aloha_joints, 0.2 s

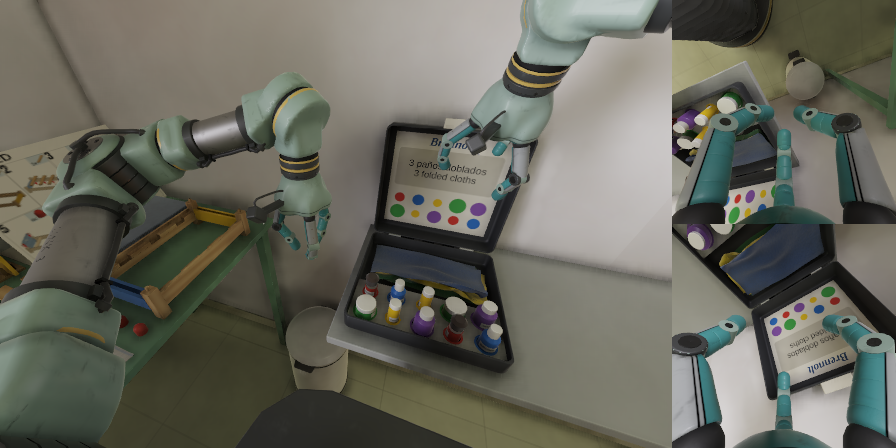R joints 131 17 -107 82 137 -94 57, 580 -61 296, 41 4 -91, 76 53 37, 96, tips 0 -56 147, 49 28 147, -48 28 146. L joints 102 44 -78 112 -123 132 121, 437 209 158, 0 0 -100, -16 99 0, 27, tips 0 21 146, 19 -11 146, -18 -10 146. Torso joints 248. Base. Head 20 36. Camera 108 31 479, 76 28 -59, 34 -94 0
[1.779, 0.771, -1.370, 1.950, -2.148, 2.310, 2.117, 0.19, 0.000, 0.021, 0.146, 0.019, -0.011, 0.146, -0.018, -0.010, 0.146, 2.285, 0.302, -1.872, 1.428, 2.384, -1.637, 0.992, 0.67, 0.000, -0.056, 0.147, 0.049, 0.028, 0.147, -0.048, 0.028, 0.146, 0.248, 0.000, 0.000, 0.000, 0.349, 0.629]

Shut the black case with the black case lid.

[1.784, 0.819, -1.369, 1.974, -2.145, 2.319, 2.120, 0.19, 0.000, 0.021, 0.146, 0.019, -0.011, 0.146, -0.019, -0.011, 0.146, 2.293, 0.245, -1.895, 1.333, 2.302, -1.561, 1.119, 0.67, 0.000, -0.055, 0.147, 0.049, 0.028, 0.147, -0.048, 0.028, 0.147, 0.248, 0.000, 0.000, 0.000, 0.349, 0.629]
